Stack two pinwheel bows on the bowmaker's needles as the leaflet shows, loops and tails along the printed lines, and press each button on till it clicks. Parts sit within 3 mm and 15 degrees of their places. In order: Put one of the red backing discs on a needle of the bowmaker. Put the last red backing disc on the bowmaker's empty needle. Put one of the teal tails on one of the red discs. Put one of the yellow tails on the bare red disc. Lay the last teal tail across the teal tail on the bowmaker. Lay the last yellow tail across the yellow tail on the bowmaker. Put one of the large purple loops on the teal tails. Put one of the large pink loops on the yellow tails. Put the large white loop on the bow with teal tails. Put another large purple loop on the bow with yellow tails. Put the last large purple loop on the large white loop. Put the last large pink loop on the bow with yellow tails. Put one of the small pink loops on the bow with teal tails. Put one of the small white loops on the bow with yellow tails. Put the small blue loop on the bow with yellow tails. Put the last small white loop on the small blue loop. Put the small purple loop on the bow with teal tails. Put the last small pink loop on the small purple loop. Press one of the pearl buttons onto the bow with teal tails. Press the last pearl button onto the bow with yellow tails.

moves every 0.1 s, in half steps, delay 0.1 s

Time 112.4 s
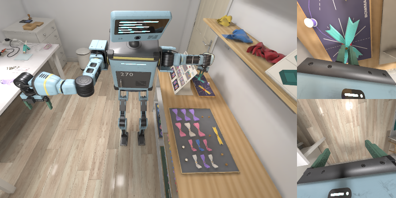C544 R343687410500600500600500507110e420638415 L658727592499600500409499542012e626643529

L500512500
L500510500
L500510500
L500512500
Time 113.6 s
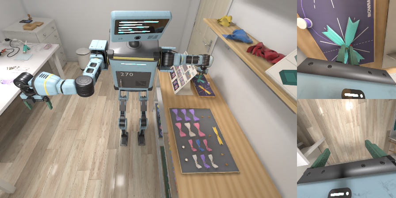C544 R343687410500600500600500507110e420638415 L658733592499600500409499542012e625645531

hold
hold
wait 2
L500482500
L500462500
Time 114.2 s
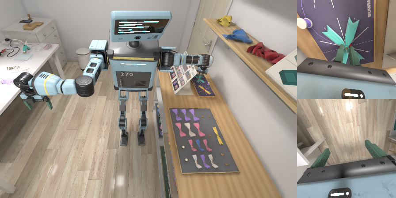C544 R343687410500600500600500507110e420638415 L658733592499600500409499542018e625645530

L501448496
L499442489500500500513
L501450465500498500500
L504464438500496500500
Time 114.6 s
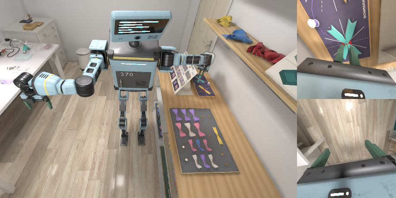C544 R343687410500600500600500507110e420638415 L658722591500600500409500542022e626641526

L505478415500496500500
L506490401499494502500
L506498394499492502500
L504500396499492502500
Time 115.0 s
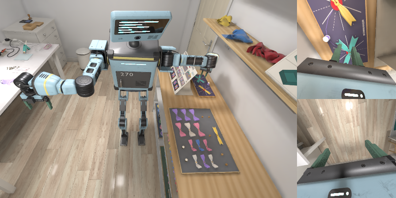C544 R343687410500600500600500507110e420638415 L659717574500600500408500539031e629635508

L502500395500494500500
L502500393500494500500
L504500394499492502500
L502500395499492502500
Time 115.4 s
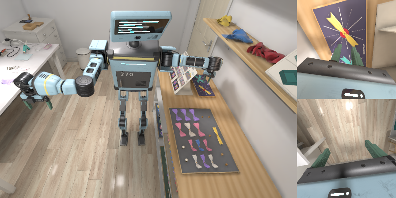C544 R343687410500600500600500507110e420638415 L660717548500600500406500533031e626628485

L499500396500492500500
L499500396500490500500
L500500394500490500500
L500500394500492500500e466486438
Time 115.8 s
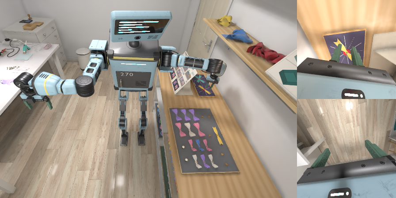C544 R343687410500600500600500507110e420638415 L661717525500600500403500526031e619624469

L497500396499492502500e463486441
L495500395499492502500e460490442
L497500396500490500500e458492444
L495500395500490500500e458496448
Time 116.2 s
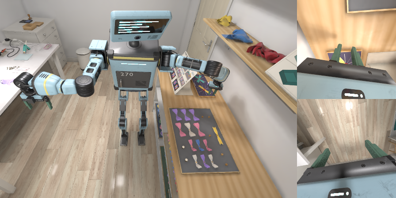C544 R343687410500600500600500507110e420638415 L660717502499600500402499520031e610622456

L495500395500492500500e456500449
L495500395500492500500e457502454
L494500394500492500500e456506456
L493500396500490500500e457506460
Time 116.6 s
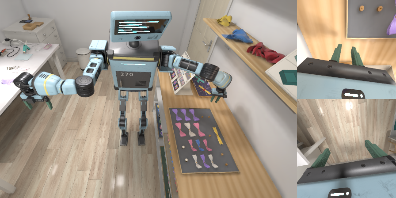C544 R343687410500600500600500507110e420638415 L659717482499600501401499514031e603622448

L491500396500490500500
L491500396498492499500
L491500396498492499500
L491500396500492500500e466514476
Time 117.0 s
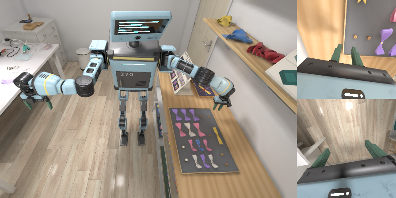C544 R343687410500600500600500507110e420638415 L658717459500600500400500507031e593624439

L489500395500492500500e471514480
L488500397500492500500e474518483
L488502397498492499500e478524484
L487504396498494499500e483526488
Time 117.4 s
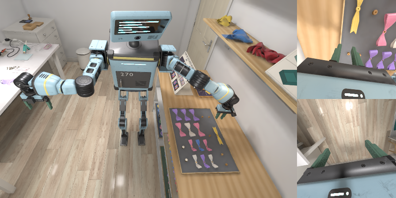C544 R343687410500600500600500507110e420638415 L655717433499600501400499500031e585629434

L487518407500494500500e492536493
L490528416500494500500e500540500
L493544445498494499500
L496550473498496499500
